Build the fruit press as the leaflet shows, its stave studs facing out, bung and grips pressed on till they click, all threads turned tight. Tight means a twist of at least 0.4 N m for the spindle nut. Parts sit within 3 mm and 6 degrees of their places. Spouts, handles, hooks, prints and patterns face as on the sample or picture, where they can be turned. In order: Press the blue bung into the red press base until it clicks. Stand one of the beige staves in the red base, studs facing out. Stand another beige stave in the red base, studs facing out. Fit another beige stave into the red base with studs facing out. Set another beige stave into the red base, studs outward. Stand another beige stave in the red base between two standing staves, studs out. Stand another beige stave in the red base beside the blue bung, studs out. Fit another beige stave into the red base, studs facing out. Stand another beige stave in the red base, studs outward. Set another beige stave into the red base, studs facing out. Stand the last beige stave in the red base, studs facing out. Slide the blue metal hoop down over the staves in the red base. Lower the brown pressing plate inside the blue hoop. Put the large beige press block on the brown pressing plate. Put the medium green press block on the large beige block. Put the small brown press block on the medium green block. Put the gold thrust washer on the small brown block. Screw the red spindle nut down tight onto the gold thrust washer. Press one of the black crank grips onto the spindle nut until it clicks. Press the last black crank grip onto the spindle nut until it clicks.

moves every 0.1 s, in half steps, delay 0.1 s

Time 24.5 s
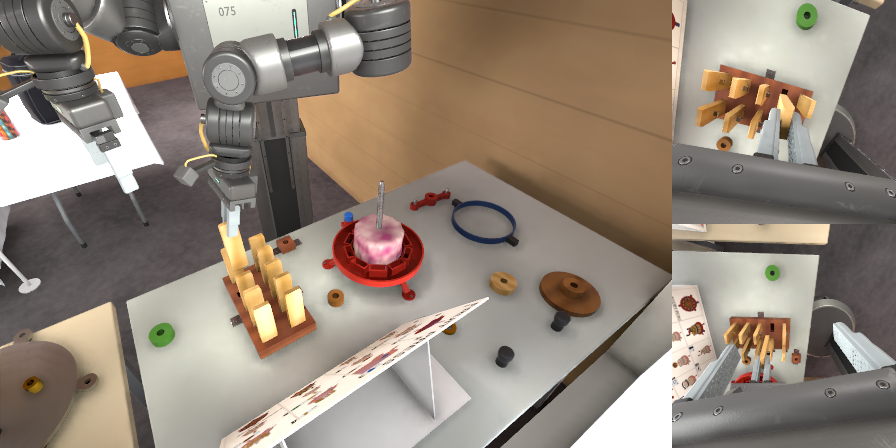C541 R413573373500600500428500570110e359483399 L448611380480597486444500583011e520533404

L599436469502412499500e544404517
L607458475500404500500e543422519
L609478482500402500500e534434520
L607490489500402500500e532450518
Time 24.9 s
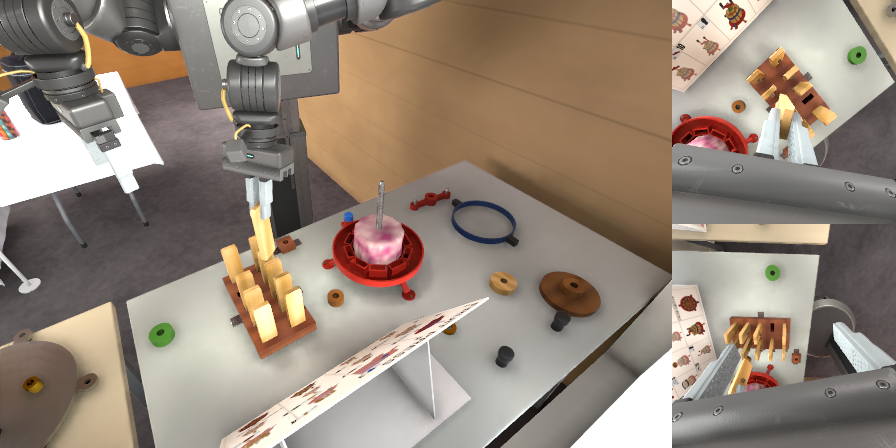C541 R413573373500600500428500570110e359483399 L469597374492597477405500531011e528513407

L605498498500402500500e525462516
L605506506500400500500e523468515
L606510515500400500500e524474512
L606514523500402500500e524478512
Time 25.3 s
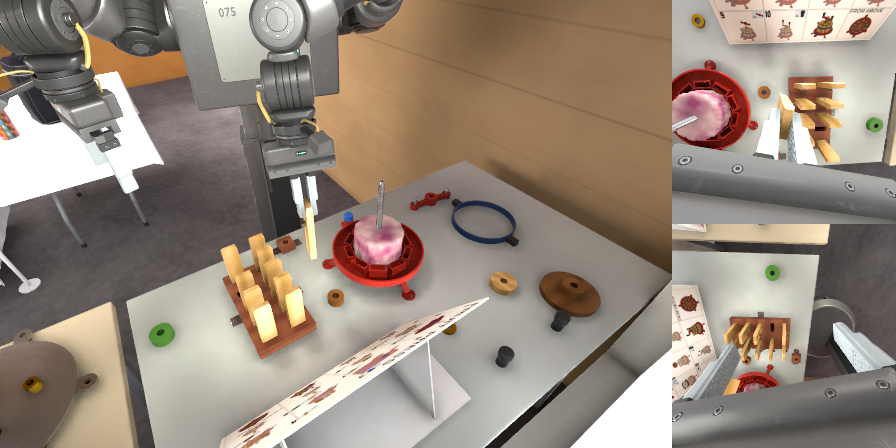C541 R413572373500600500428500570110e359483399 L490597374509597477407499463011e535504410

L603520534502402499500e532492510
L600524541502402499500e541504507
L596528546500406500500e541508507
L586530547500414500500e544508509
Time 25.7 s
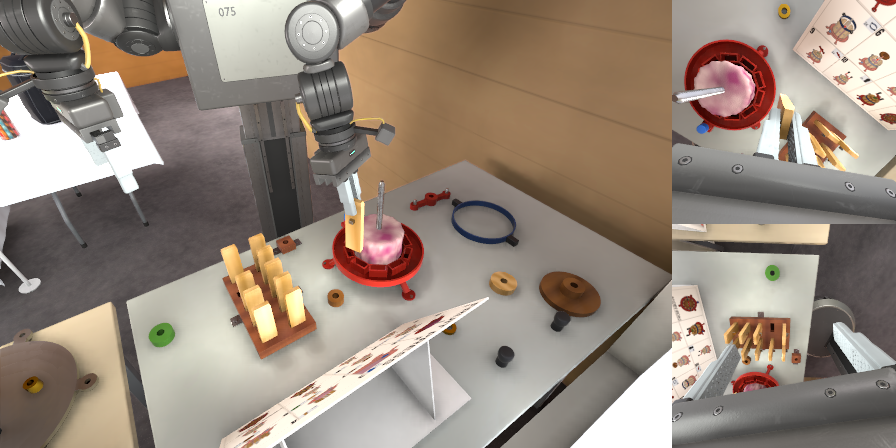C541 R413572373500600500428500570110e359483399 L511601381521597488451500413011e542502413

L565528540500434500500
L538522527502458499500
L518512512
L505504503499494498500
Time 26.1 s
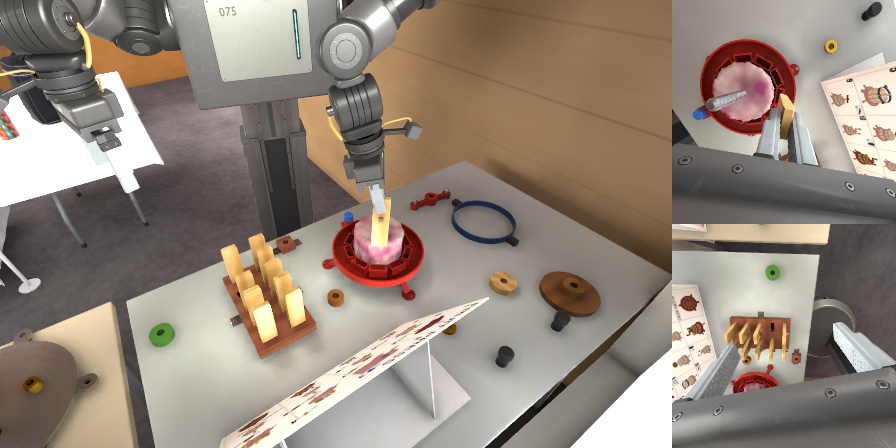C541 R413572373500600500428500570110e359483399 L523606388524597498490500400011e550505414

hold
hold
hold
L501514502
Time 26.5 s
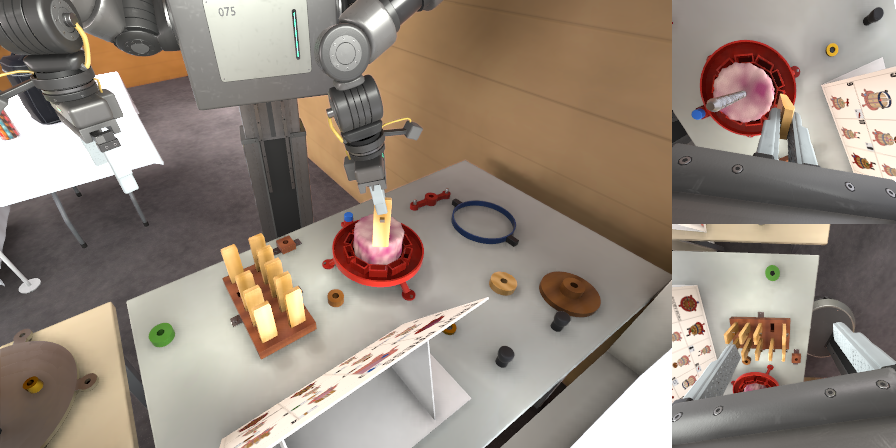C541 R412573373500600500428500570110e359483399 L523606388525597498492500400011e550505414

L499532502501500502500
L498558501
L499574498
L500570500
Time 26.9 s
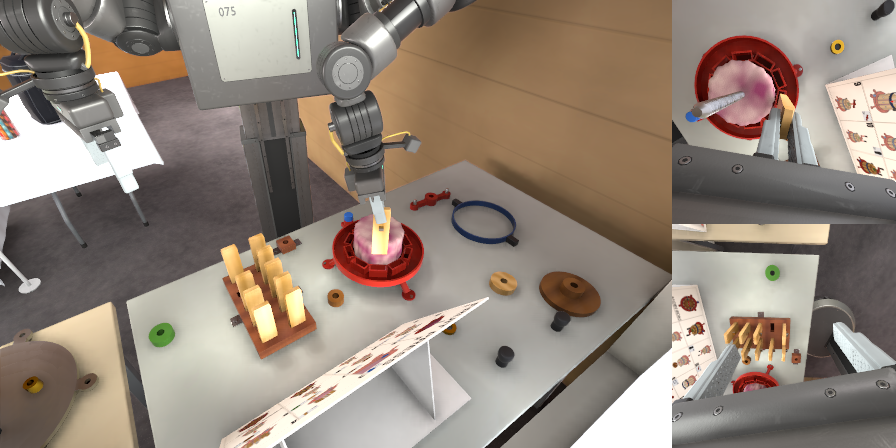C541 R413572373500600500428500570110e359483399 L523612388524597498492500400011e551510412

L500556500
L500542500
L500534500
L501530502e490518494
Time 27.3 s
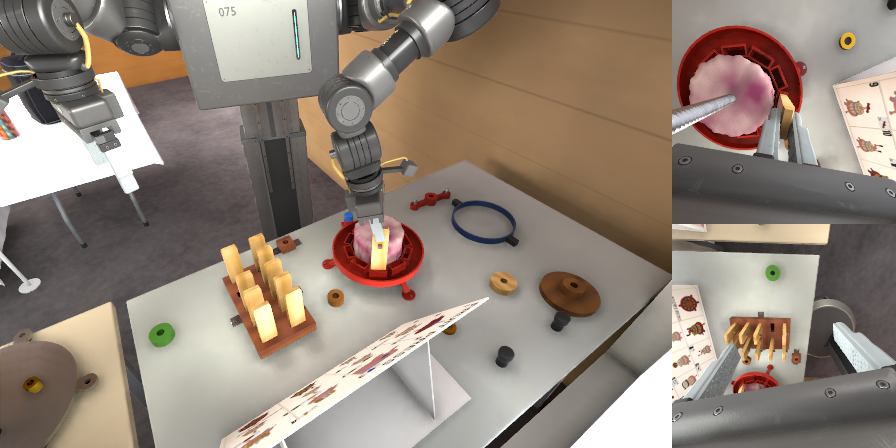C541 R413572373500600500428500570110e359483399 L523626388524597498491500400011e550520410

L500526500e493514496
L500516500
hold
hold
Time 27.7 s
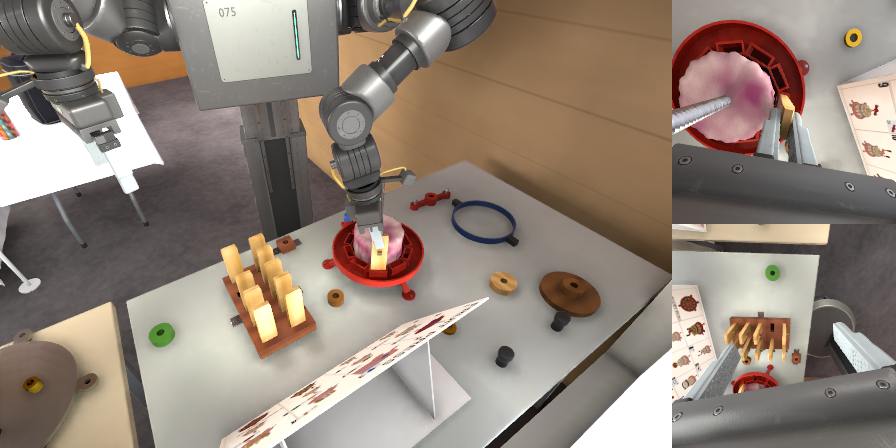C541 R413572373500600500428500570110e359483399 L523630388524597498492500400011e549523409

L500500500500500500514
hold
hold
hold
L501496502
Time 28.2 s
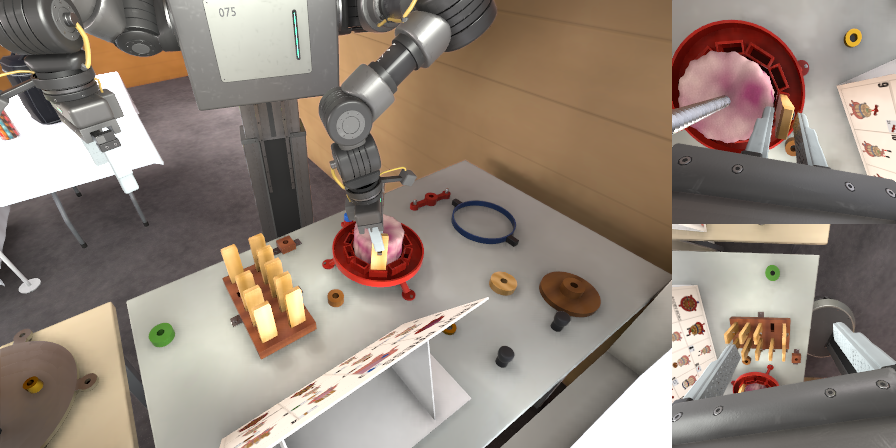C541 R413572373500600500428500570110e359483399 L523630388524597498492500400025e548523409

L501480502
L498460501500500500503
L493436496500498500500
L482422488501492502500
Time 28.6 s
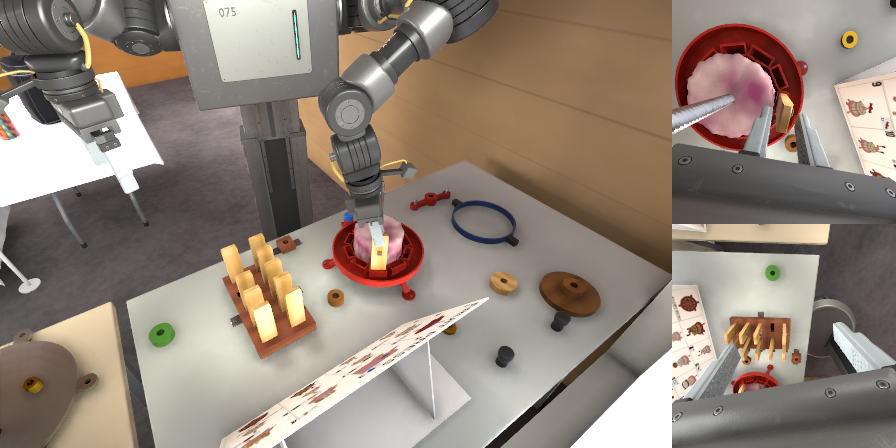C541 R413572373500600500428500570110e359483399 L523625388524597498492500400028e549521409

L448430469500480508500
L413452447499466513500e445482490
L388480431498456517500e419510479
L377502424497452519500
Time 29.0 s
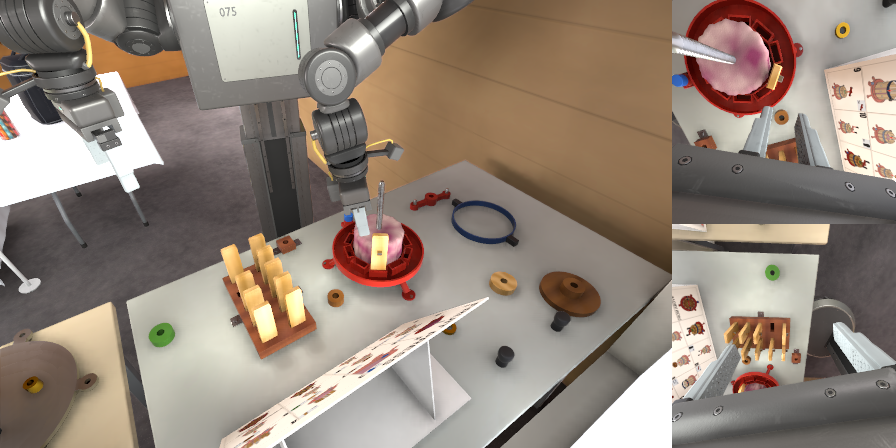C541 R413572373500600500428500570110e359483399 L510612381518598501509500400028e544513409

L375522422495452520500
L382538427495454518500
L398558437494458514500
L419576448493466512500
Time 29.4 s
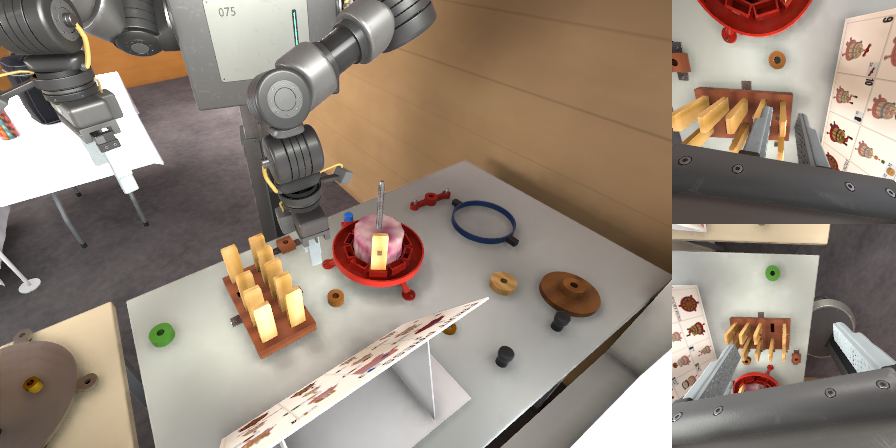C541 R413572373500600500428500570110e359483399 L486617365504600503541501409028e525522405

L452584470494480508500
L482584486
L501570496
L504550499498500499472
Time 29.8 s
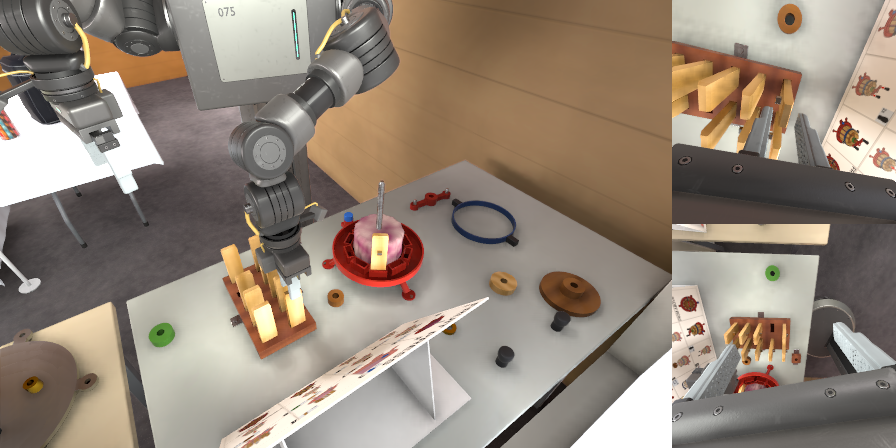C541 R412573373500600500428500570110e359483399 L477634360500600501552501414028e513538404

L502528501
L501512502500500500500
hold
hold
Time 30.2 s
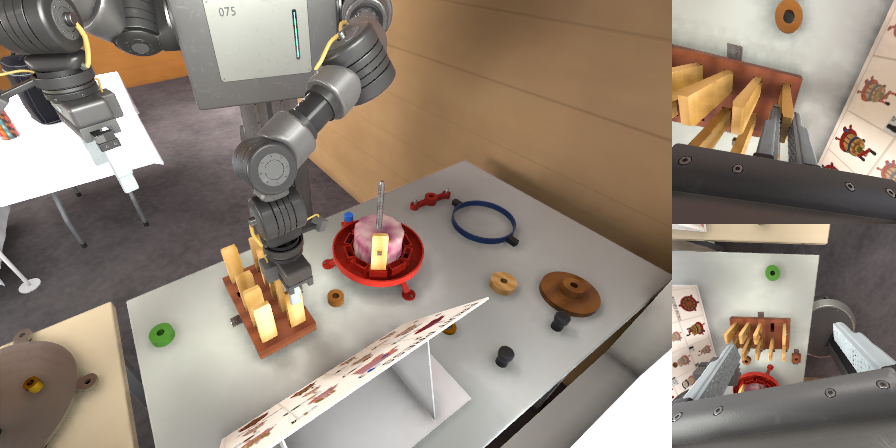C541 R413572373500600500428500570110e359483399 L477638360500600500552500414011e511543404

hold
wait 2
L500484500
L500460500500502500500e508462498
L508422500500506500500
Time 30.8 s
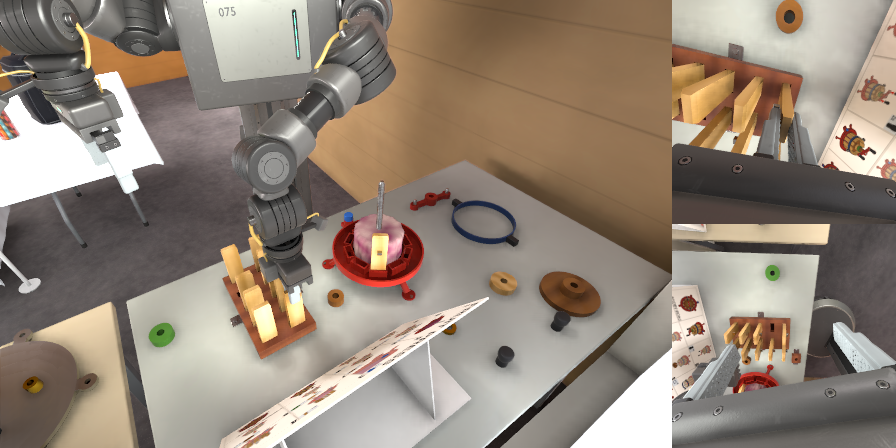C541 R413573373500600500428500570110e359483399 L477636360500600500552500414011e512542404

L519398503500516500500
L550388507500542500500
L580396513500570500500
L603410519502590499500
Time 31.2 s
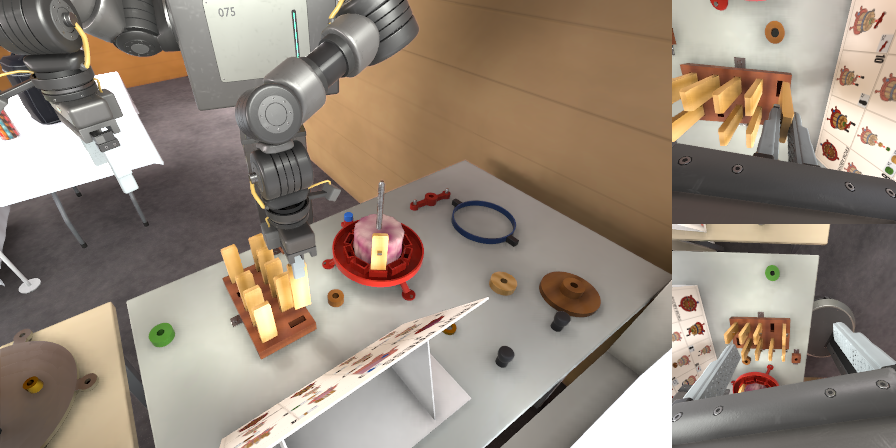C541 R412572373500600500428500570110e359483399 L484617360500600499534499406011e519527404

L609426526502600499500e593404530
L607440533502604499500
L600448541500604500500
L594458549500602500500
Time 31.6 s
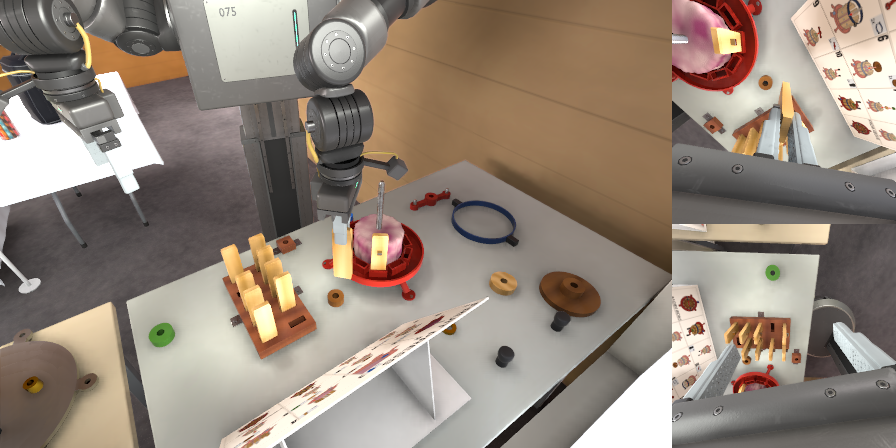C541 R413572373500600500428500570110e359483399 L505602366500600500465500406011e538508410

L592466556500602500500e590454548
L590476562502602499500e594474549
L585482568501604498500e593482551
L579492576500604500500e591492554
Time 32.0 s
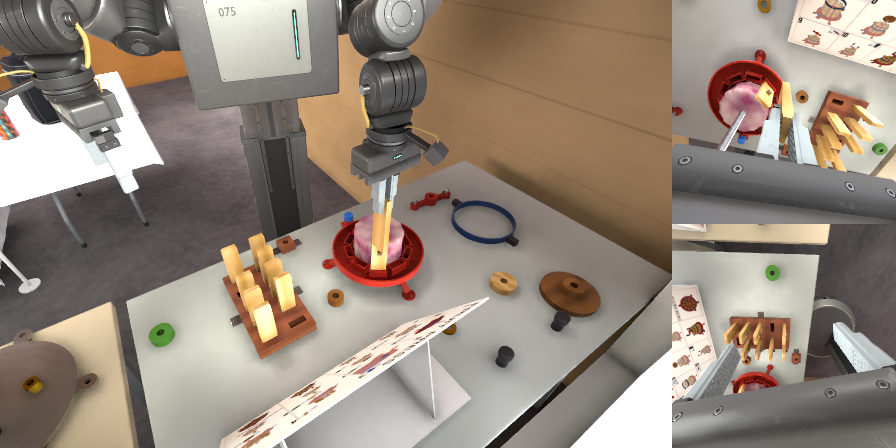C541 R413573373500600500428500570110e359483399 L523596378500600500412500452011e557498420

L574502581500602500500e590500556
L564524582500594500500e588524550
L554542576500584500500e575538540
L538550554502558499500e547540520
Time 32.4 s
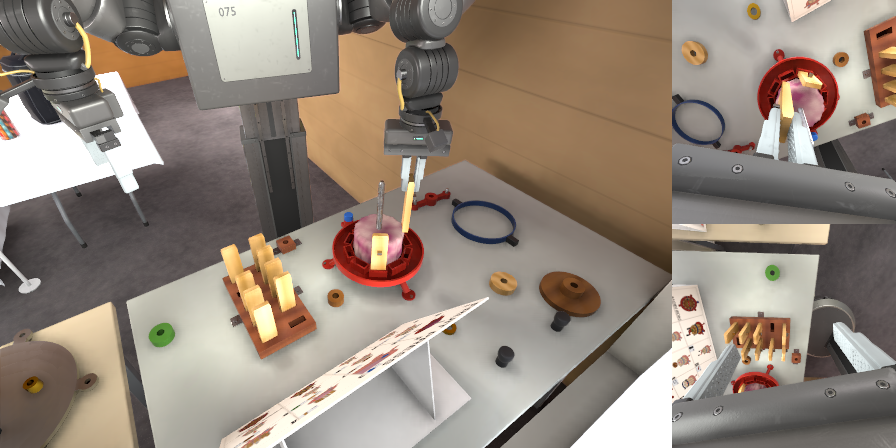C541 R413572373500600500428500570110e359483399 L538598394499600499402500519011e576498431

L518544526502530499500
L504528507
L498510501
hold
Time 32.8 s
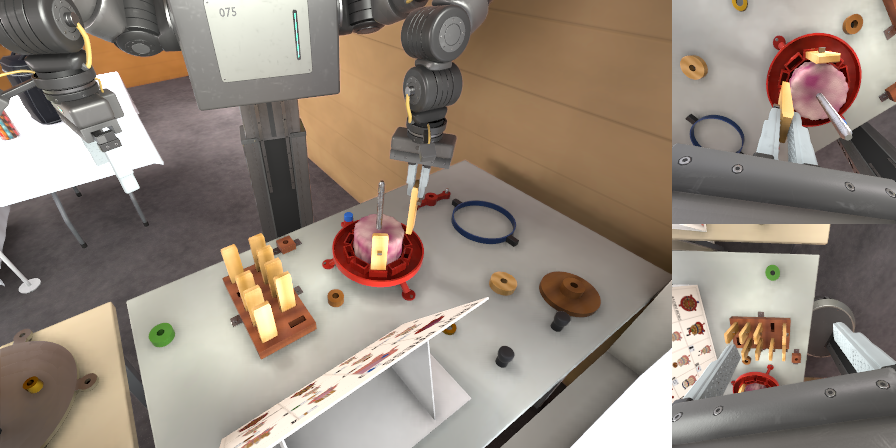C541 R413572373500600500428500570110e359483399 L541606399499600500408499538011e582505433

hold
hold
L502516499
L500534500
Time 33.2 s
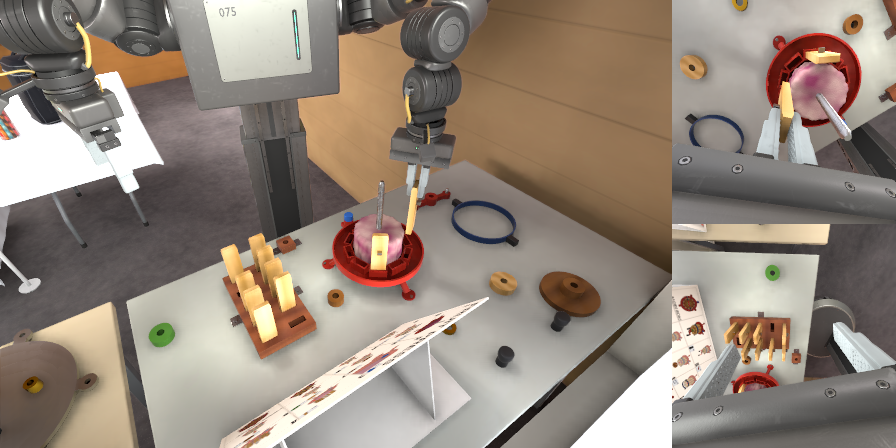C541 R413572373500600500428500570110e359483399 L541606399499600500408499538011e582505433

L500558500e508552485
L500572500e507568481
L501570502e506564484
L500556500e501546487
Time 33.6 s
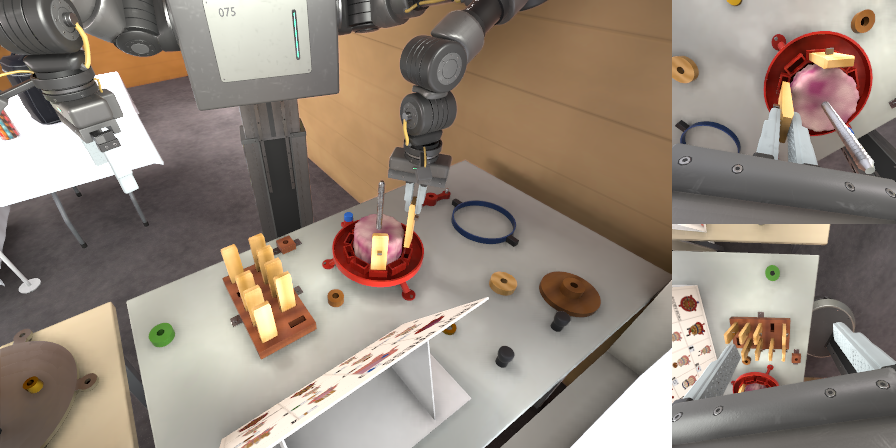C541 R413572373500600500428500570110e359483399 L541618399500600501407499538011e583514430

L498542501
L498534501
L500530500
L500526500e503528497
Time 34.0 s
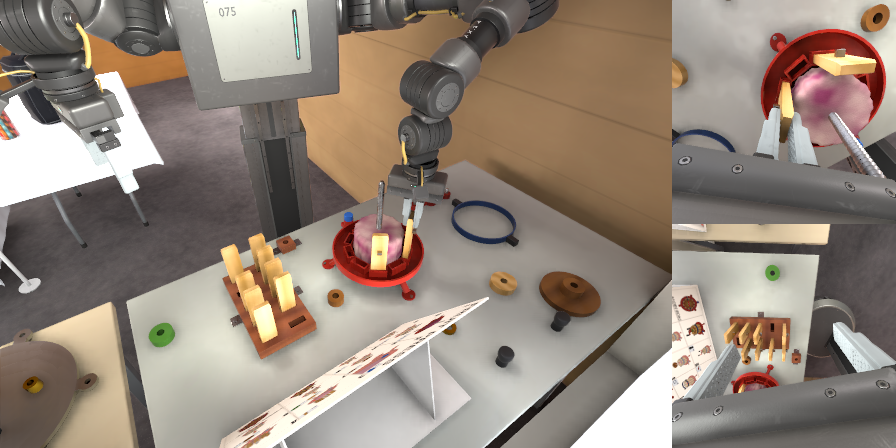C541 R413572373500600500428500570110e359483399 L541627399499600500407499538011e583522428

L501516502
hold
hold
hold
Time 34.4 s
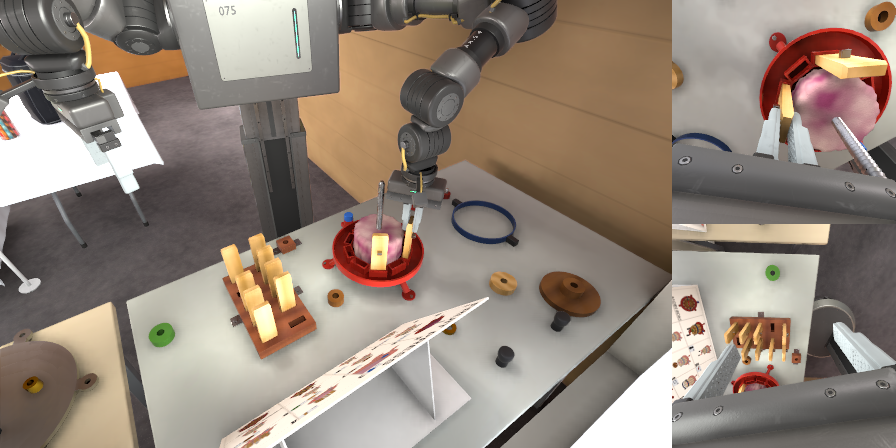C541 R413572373500600500428500570110e359483399 L541630399499600500407499538011e583526428

L500500500500500500514
hold
hold
hold
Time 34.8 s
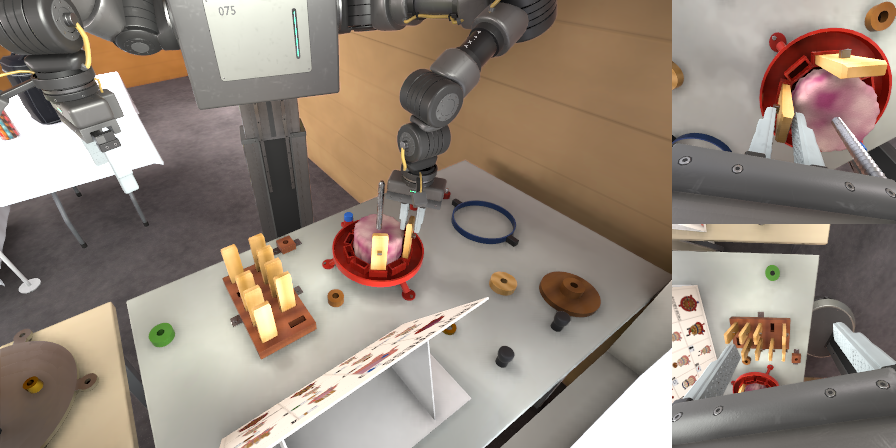C541 R413572373500600500428500570110e359483399 L541630399499600500407499538025e583526428

L500490500
L500474500
L498452499500500500503
L493436496500502500500
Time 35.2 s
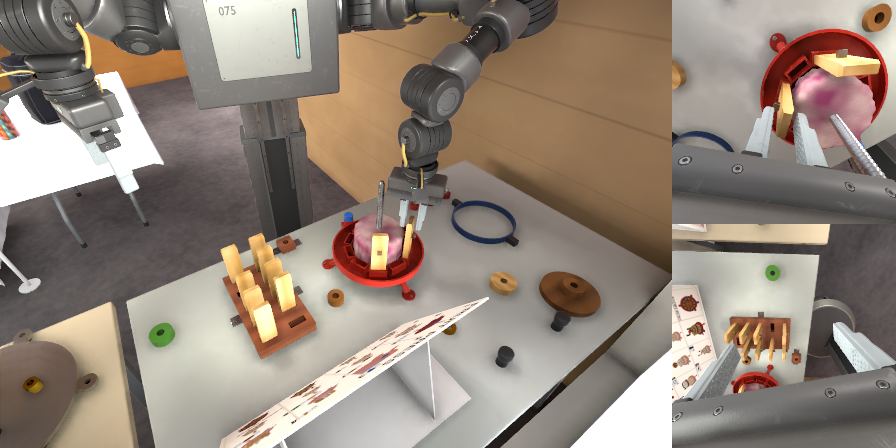C541 R413572373500600500428500570110e359483399 L541626399499600500407499538028e584524428

L468432482498508501500
L435444460494516502500
L403462440492522502500
L387476427491526505500e410482444
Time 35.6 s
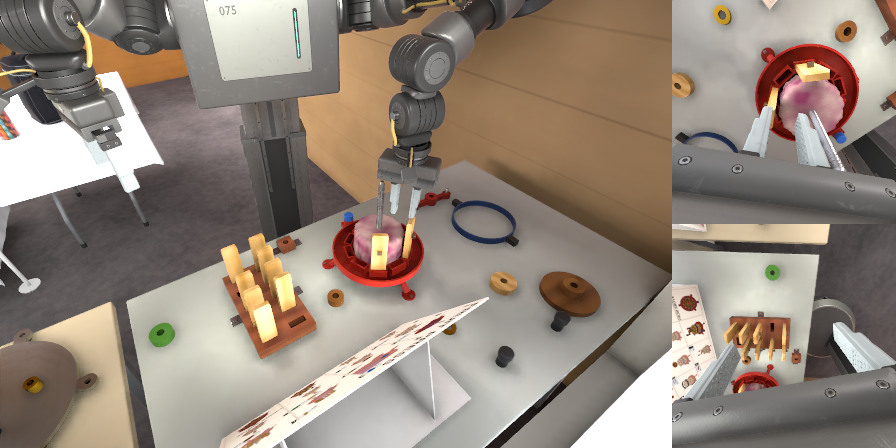C541 R413572373500600500428500570110e359483399 L533614394498600497411500545028e580516427

L380490425491528507500
L382496427491528507500
L381502429491528507500
L383508428489528507500
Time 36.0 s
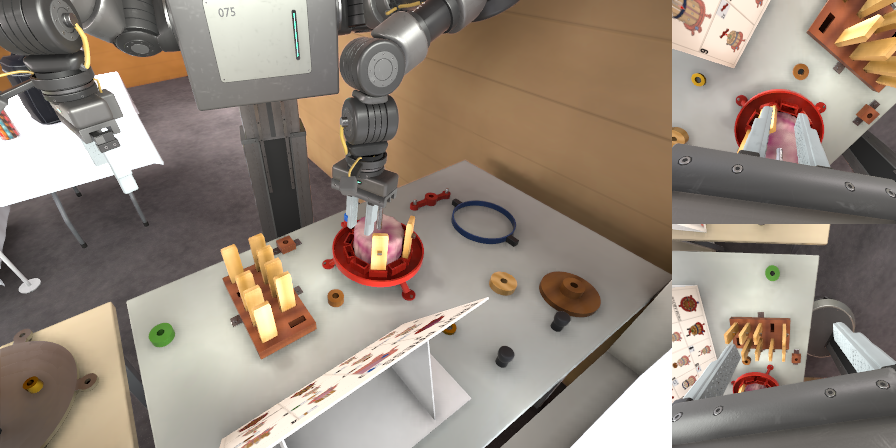C541 R413572373500600500428500570110e359483399 L509612379494600493421500561028e561515415

L381514429490528509500
L380518427492528508500
L383524428492528508500
L385534430492528508500
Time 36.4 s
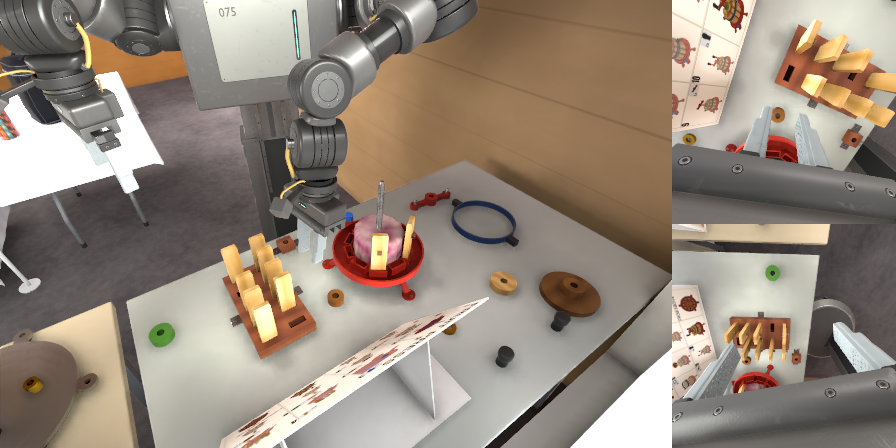C541 R413572373500600500428500570110e359483399 L484615364487599489435499576028e541520407

L398544437492524508500
L418556450493518506500
L447566467495512504500
L477576484
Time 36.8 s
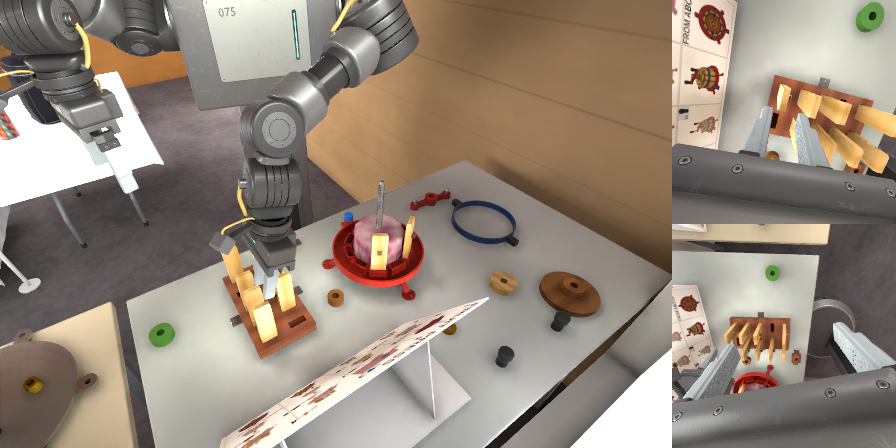C541 R412572373500600500428500570110e359483399 L465625353480597488447500585028e520530404

L496570495
L506556498
L504534499500500500472
L502518501500500500500
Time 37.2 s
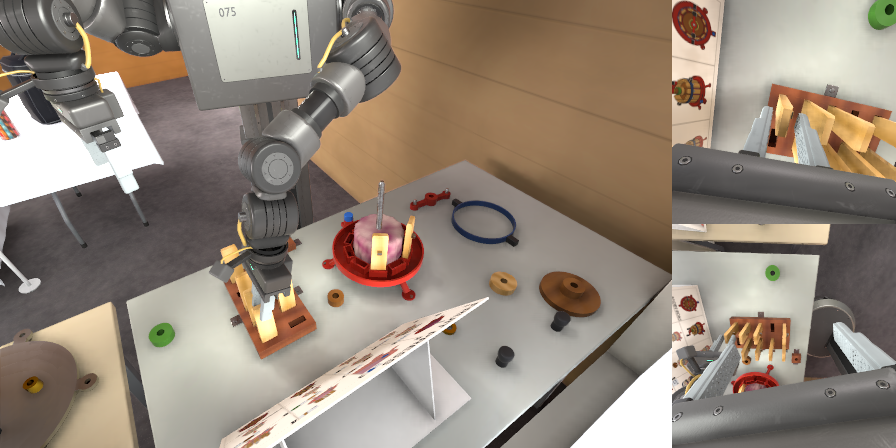C541 R413572373500600500428500570110e359483399 L463636351479597488448500586028e513541404

hold
hold
hold
hold
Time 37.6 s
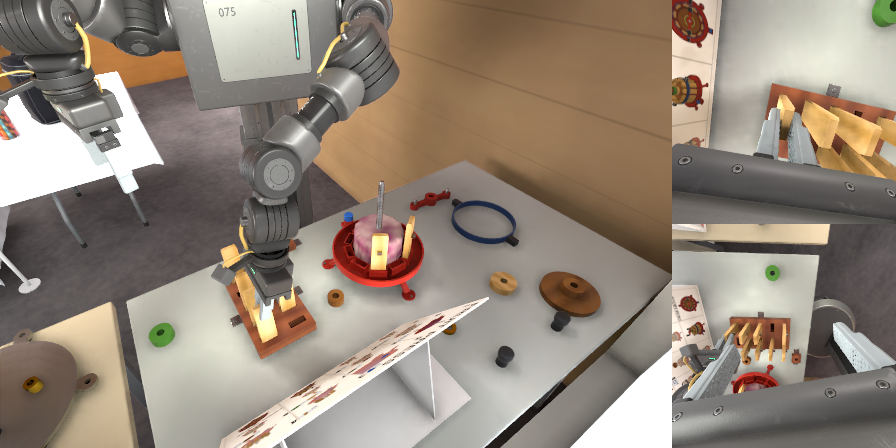C541 R413572373500600500428500570110e359483399 L463639351479597488448500586011e513543404

L500500500
hold
hold
L500482500
L502458501500498500500
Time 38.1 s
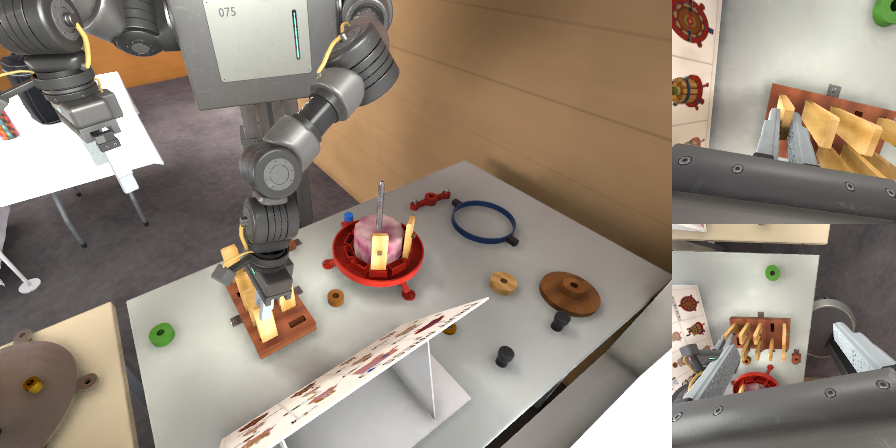C541 R413572373500600500428500570110e359483399 L463638351480597488448500586011e513543404

L510426508500490500500
L524404518500476500500
L547392537500450500500
L569398556501426502500
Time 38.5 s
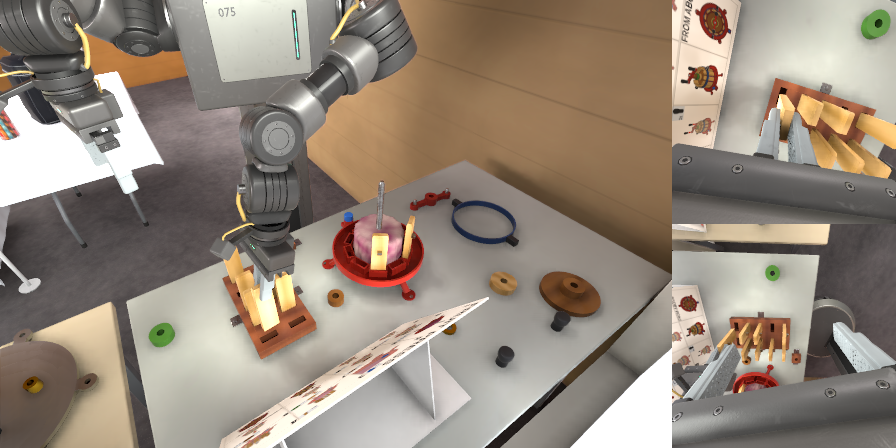C541 R412573373500600500428500570110e359483399 L466623354481597485439501579011e519533404

L583410567501410502500
L590420573502402499500
L591430575502400499500e562442522
L591438575502398499500e541412530
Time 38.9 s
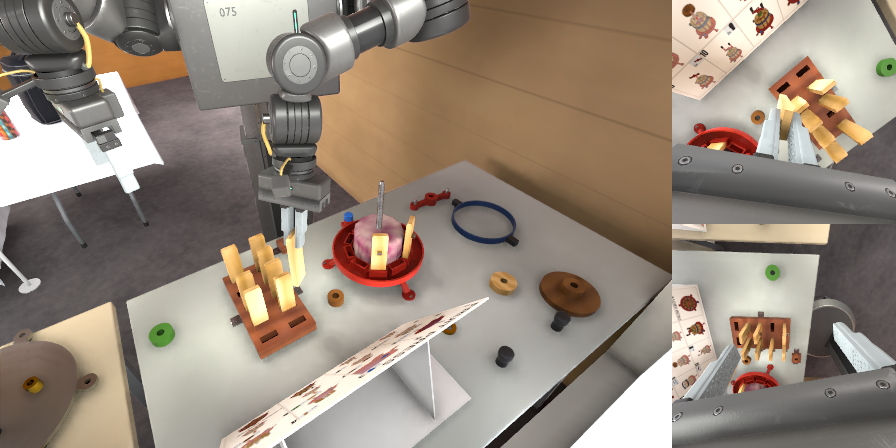C541 R413572373500600500428500570110e359483399 L481607365491597477407500536011e539521407

L592448578502398499500e525394537
L595456582502398499500e519402540
L593468580502400499500e519420538
L586482572502408499500e523448531
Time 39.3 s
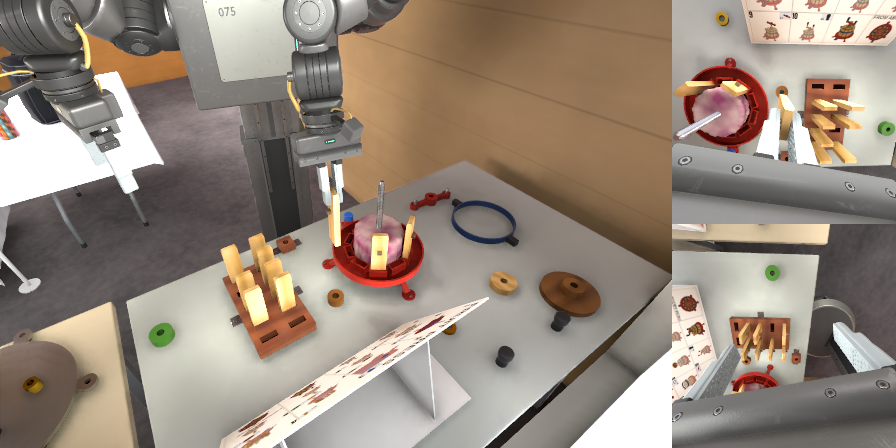C541 R412573373500600500428500570110e359483399 L501595383509597477409499459011e546502414

L562500553502432499500
L538516531502458499500
L516516514502480499500
L505508505
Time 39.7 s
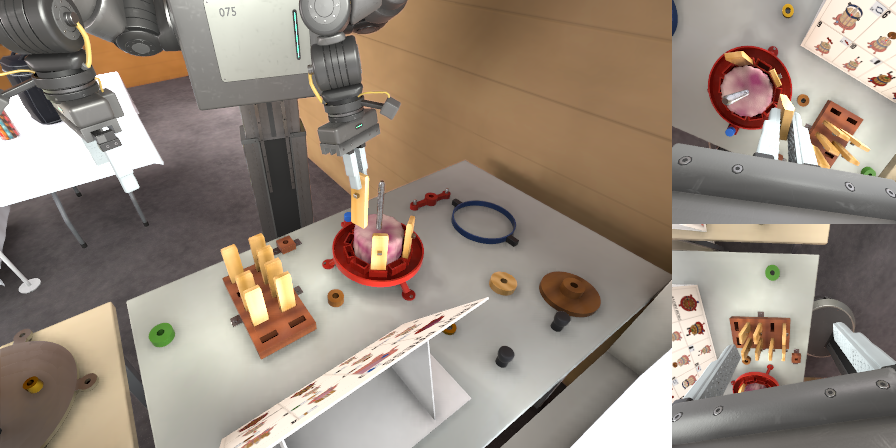C541 R413572373500600500428500570110e359483399 L512595392518597483433499425011e550497418

hold
hold
hold
L500516500
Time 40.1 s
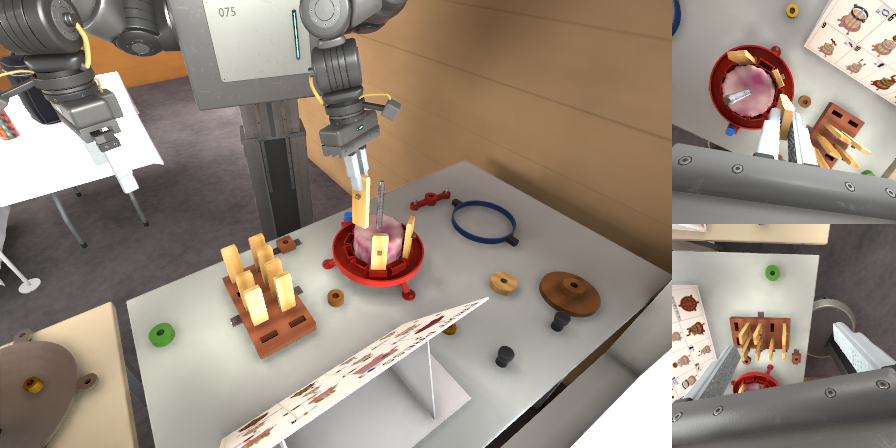C541 R413572373500600500428500570110e359483399 L513595393518597484434500425011e551497417

L500536500
L501562502500498500500
L501578502
L500588500
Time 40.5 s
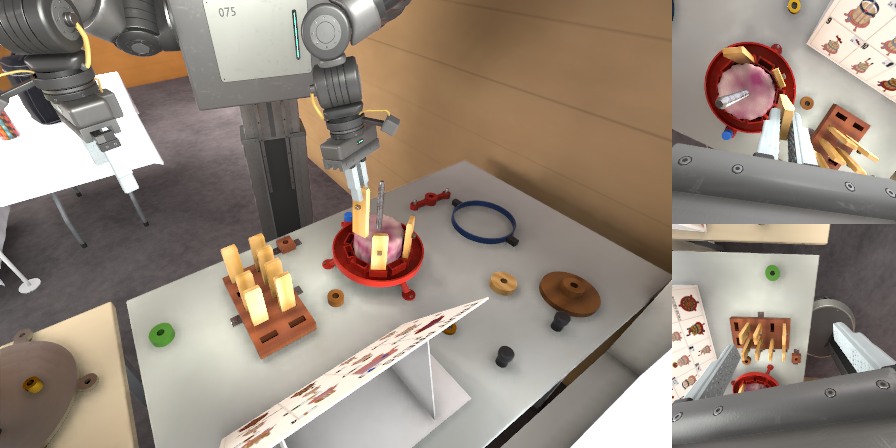C541 R413572373500600500428500570110e359483399 L513604393518597484435500424011e550502415

L500588500e494564477
L500578500e493558481
L500562500e496550486
L501546502e495538491
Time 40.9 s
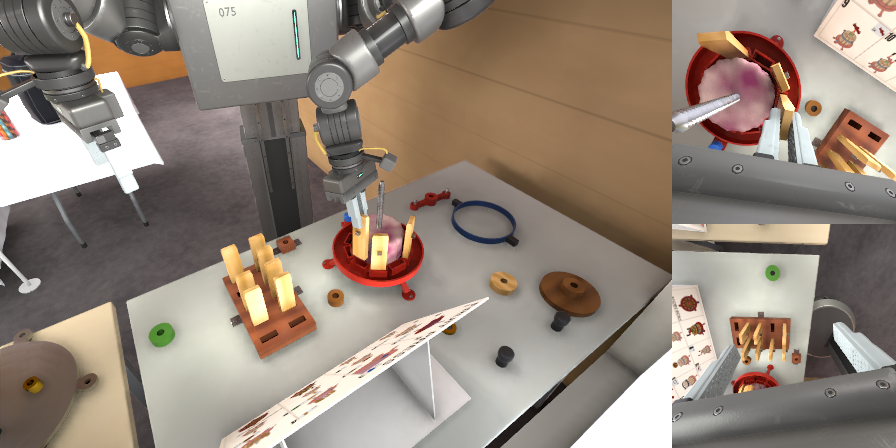C541 R413572373500600500428500570110e359483399 L513621393518597484435500424011e548516410

L501536502
L500530500
L500528500
L500518500
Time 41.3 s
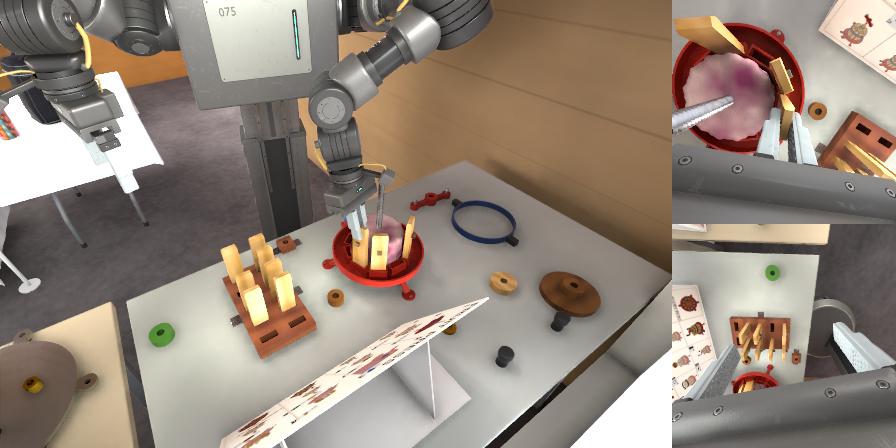C541 R413572373500600500428500570110e359483399 L513629393518597484435500424011e547523408

hold
hold
L500500500500500500514
hold
hold
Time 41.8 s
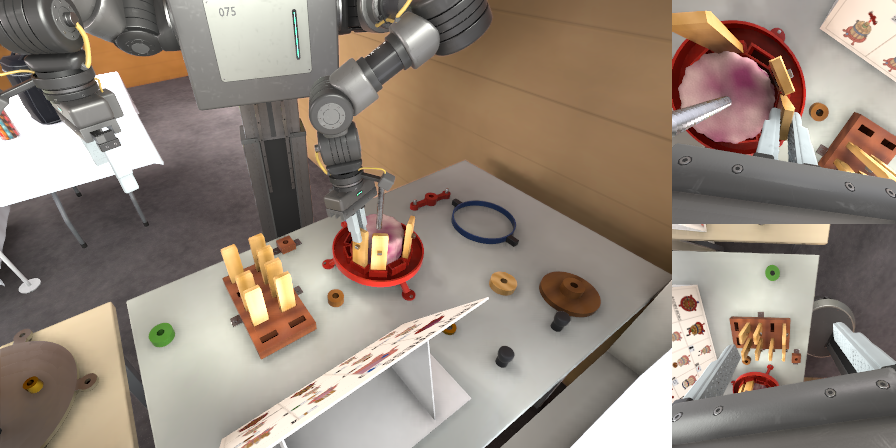C541 R413572373500600500428500570110e359483399 L513630393518597484435500424011e547525408

hold
hold
hold
L500490500
L500472500
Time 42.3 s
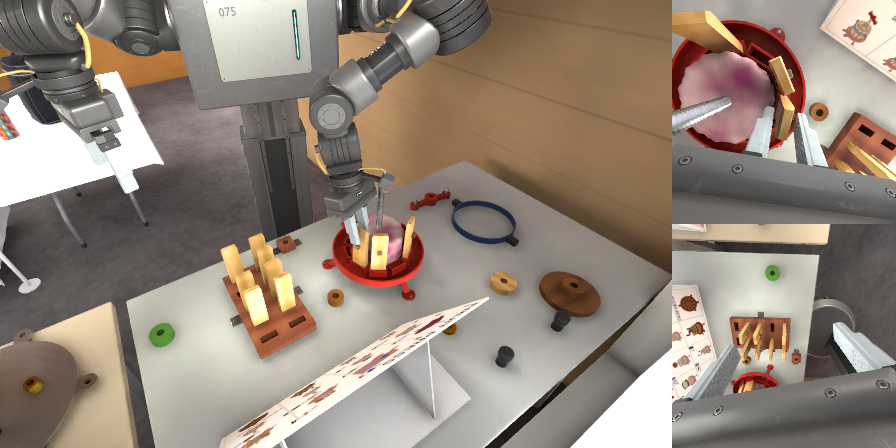C541 R413572373500600500428500570110e359483399 L513630393518597484435500424025e547525408

L498448499501498502503
L493426498501494502500
L472424487503476503500
L438438469507446509500e453462496
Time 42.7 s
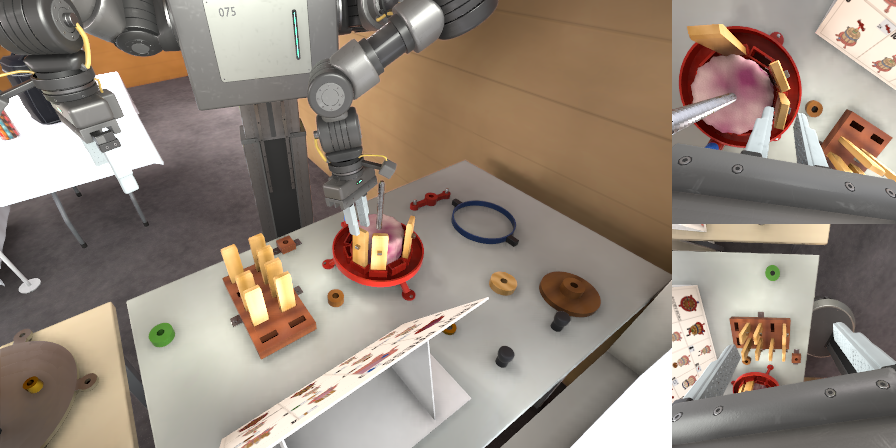C541 R413572373500600500428500570110e359483399 L512621392518597485436499423028e548518410

L410464450508422514500e427492485
L392490440507408517500e410508481
L386514438503402518500e407530480
L383528435499400519500e412554481
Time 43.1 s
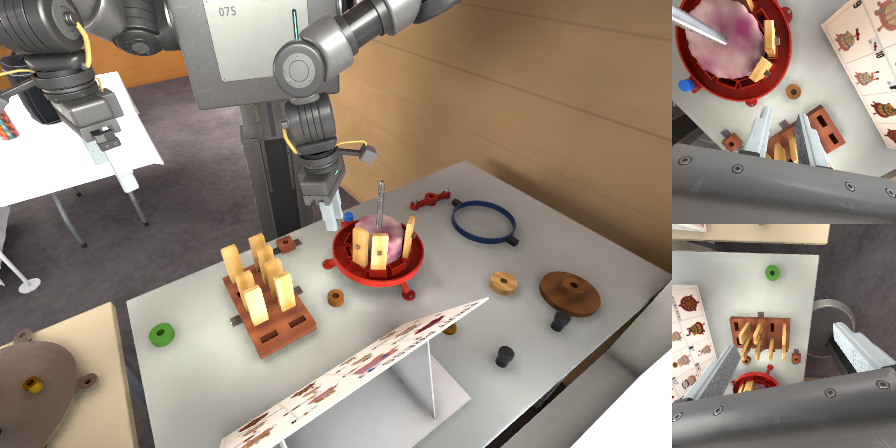C541 R413572373500600500428500570110e359483399 L497612384514599497479500402028e536514408

L395548442497408518500e425576483
L412568450496422516500e437582488
L442582464494448510500e456586491
L472586483495476505500e476578496
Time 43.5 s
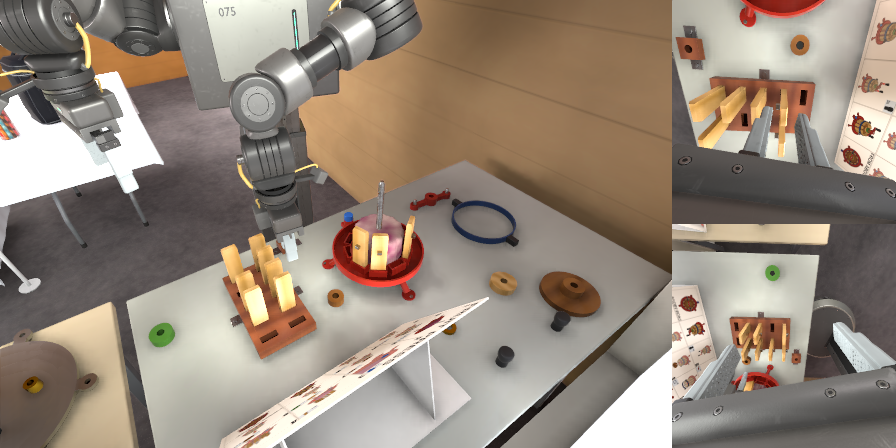C541 R413572373500600500428500570110e359483399 L475621372502600502542501409028e519527404

L495578495e489564497
L502560499498500501500
L504536499498500501472
L501518502
